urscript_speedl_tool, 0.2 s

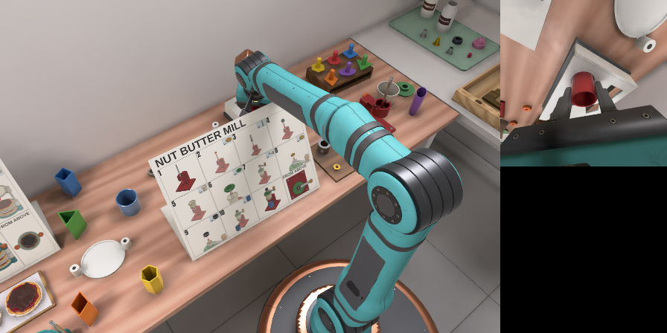R 21 919 915, 5 95 30, -99 0 15, 41. Base. Camera 1006, 0 80 60, 100 0 0

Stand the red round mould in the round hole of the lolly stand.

speedl(in_tool([0.000, 0.000, 0.000, 0.00, 0.00, 0.00]), a=5)
rq_move(135)
set_base([0.000, 0.000, 0.00])
